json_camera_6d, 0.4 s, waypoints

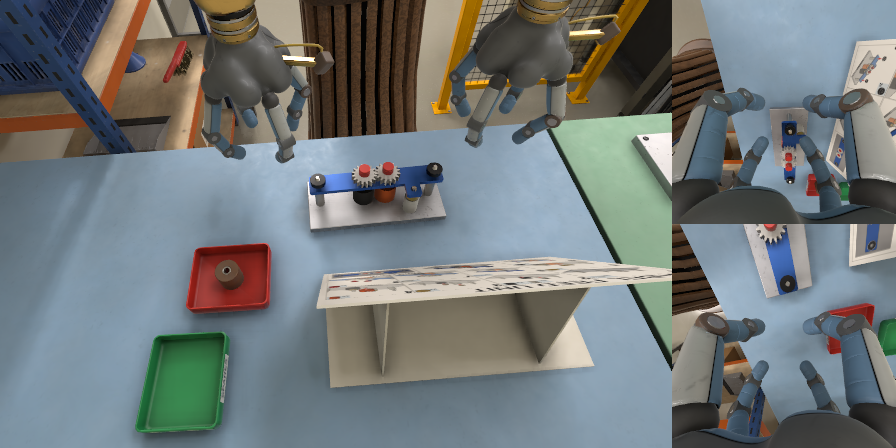R -118 -148 614, 4 52 85, -81 52 -28, 80, tips 0 -50 179, 50 0 179, 0 50 179, -49 0 178. L 262 -174 616, 3 52 85, 75 55 -36, 79, tips 0 49 179, 50 0 179, 0 -49 179, -50 0 179. Base. Camera 630, -3 -52 -85
{"right": {"position": [-0.118, -0.148, 0.614], "rotation": [0.585, 0.679, -0.444, -0.810, 0.515, -0.280], "gripper": 0.080, "thumb": [0.000, -0.050, 0.179], "index": [0.050, 0.000, 0.179], "middle": [0.000, 0.050, 0.179], "ring": [-0.049, 0.000, 0.178]}, "left": {"position": [0.262, -0.174, 0.616], "rotation": [0.657, -0.653, 0.378, 0.753, 0.547, -0.365], "gripper": 0.079, "thumb": [0.000, 0.049, 0.179], "index": [0.050, 0.000, 0.179], "middle": [0.000, -0.049, 0.179], "ring": [-0.050, 0.000, 0.179]}, "base": [0.000, 0.000, 0.000]}

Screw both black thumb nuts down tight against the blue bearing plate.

{"done": true}
